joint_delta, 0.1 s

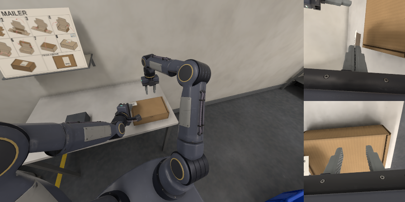R joints 6 38 8 68 -24 82 18, 545 -275 148, -11 1 -99, -20 -98 1, 44. L joints -48 34 -9 125 20 -35 -105, 461 -98 172, 76 -51 -40, -42 10 -90, 0. Torso joints 413. Base. Camera 44 -36 665, 60 -30 -74, -45 -90 0

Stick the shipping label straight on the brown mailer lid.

L427563490438590501476503 B500500500
